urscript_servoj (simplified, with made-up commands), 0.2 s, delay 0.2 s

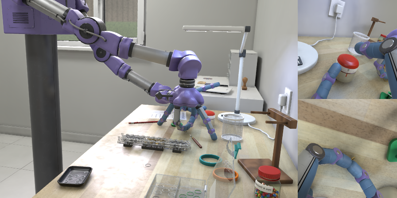R joints 56 -4 22 26 -93 -30, 746 -206 749, 0 1 -100, 48 87 1, 0, tips 0 -3 161, 128 0 172, 1 11 161, -132 0 169. L joints 31 -8 33 132 -51 32, 796 -21 830, 75 -66 6, -35 -31 88, 45, tips 0 32 179, 146 0 158, 0 -32 179, -150 0 153. Camera 840 -1340 1130, -21 95 -22, 98 22 2
right: servoj([0.9690, -0.0664, 0.3850, 0.4526, -1.6189, -0.5205])
right: rq_move(255)
right: set_thumb([0.000, -0.003, 0.161])
right: set_index([0.128, 0.000, 0.172])
right: set_middle([0.001, 0.011, 0.161])
right: set_ring([-0.132, 0.000, 0.169])
left: servoj([0.5331, -0.1421, 0.5801, 2.3090, -0.8953, 0.5635])
left: rq_move(197)
left: set_thumb([0.000, 0.032, 0.179])
left: set_index([0.146, 0.000, 0.158])
left: set_middle([0.000, -0.032, 0.179])
left: set_ring([-0.150, 0.000, 0.153])

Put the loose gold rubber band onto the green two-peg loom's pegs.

right: servoj([0.9140, -0.0692, 0.5531, 0.5097, -1.7653, -0.4605])
right: set_thumb([0.000, 0.003, 0.156])
right: set_index([0.130, 0.000, 0.170])
right: set_middle([0.000, 0.000, 0.152])
right: set_ring([-0.119, 0.000, 0.176])
left: servoj([0.5361, -0.1396, 0.5628, 2.3210, -0.9065, 0.4952])
left: set_middle([0.000, -0.032, 0.178])
left: set_ring([-0.159, -0.008, 0.141])
